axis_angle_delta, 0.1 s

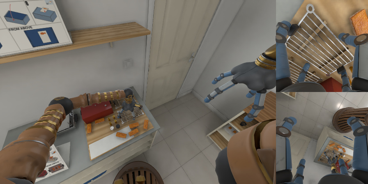R 355 -481 529, 0 0 -100, 0 100 0, 195, tips 0 -110 179, 109 0 179, 0 109 179, -109 0 179. L 626 1 36, 0 0 -100, -94 -34 0, 140, tips 0 80 179, 122 0 173, 0 -80 179, -121 0 173. Base. Camera 114 -13 906, 66 -8 -75, -12 -99 0

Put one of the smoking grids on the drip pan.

right position: 0.0 0.0 0.0
left position: 0.0 0.0 1.1; gripper: 14.0; index: -1.6 0.0 0.7; middle: 0.0 0.0 0.0; ring: 1.6 0.1 0.7
base: 0.0 0.0 0.0
